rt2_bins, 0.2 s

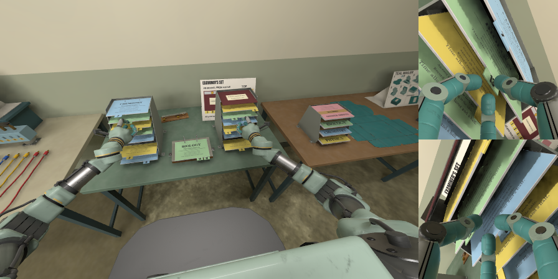R 678 -301 201, 98 0 -21, -21 0 -98, 18, tips 0 -17 147, 14 9 146, -14 9 146. L 713 317 235, 98 0 -21, 21 0 98, 18, tips 0 17 147, 15 -9 147, -15 -9 147. Base. Head -9 47. Camera 104 -12 719, 67 -11 -73, -16 -99 0

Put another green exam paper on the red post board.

0 128 128 128 128 128 128 223 128 128 128 128 128 128 128 128 128 140 128 128 128 128 128 223 128 128 128 128 128 128 128 128 128 128 128 128 128 128
